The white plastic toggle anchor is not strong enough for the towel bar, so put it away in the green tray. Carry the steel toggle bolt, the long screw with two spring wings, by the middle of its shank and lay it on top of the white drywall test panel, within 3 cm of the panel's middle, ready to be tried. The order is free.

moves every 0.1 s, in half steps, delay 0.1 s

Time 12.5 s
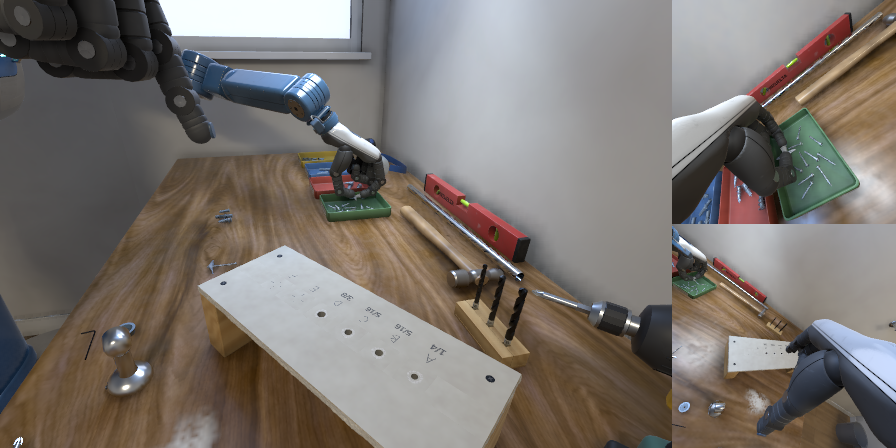C526 R457512312500600500598500521097t521484675i522643678m509562606r486557594l470555585e352506243 L516586457499600500402499480003t524452655i526419657m509437591r486440582l469442574e398517523

L499500502
hold
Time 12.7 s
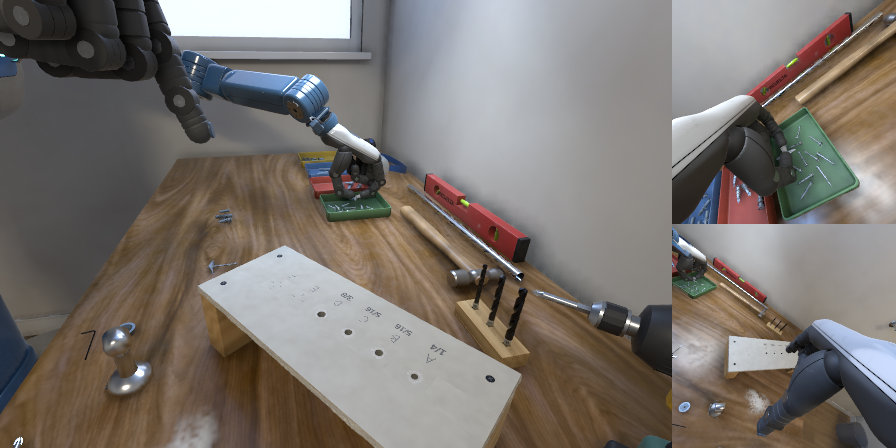C526 R457512312500600500598500521097t521484675i522643678m509562606r486557594l470555585e352506243 L516586457500600500402500480003t524452655i526419657m509437591r486440582l469442574e398517523

L496500502
L496504502
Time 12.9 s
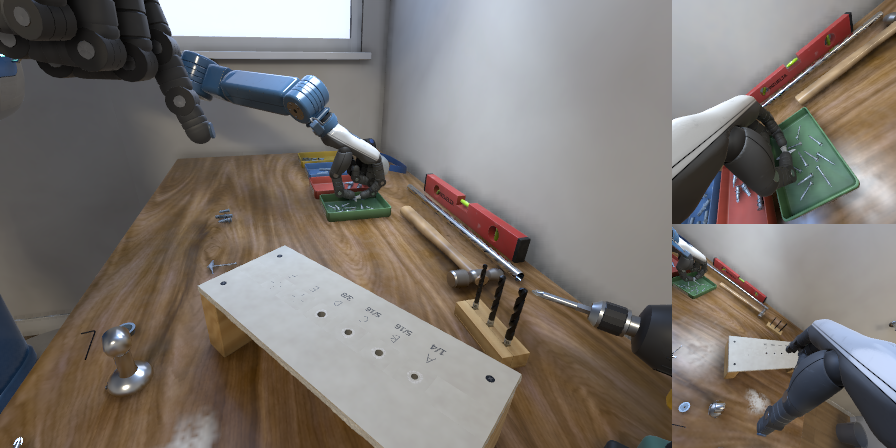C526 R457512312500600500598500521097t521484675i522643678m509562606r486557594l470555585e352506243 L516586457500600500402500480003t524452655i526419657m509437591r486440582l469442574e398517523

L499508502
L499508502
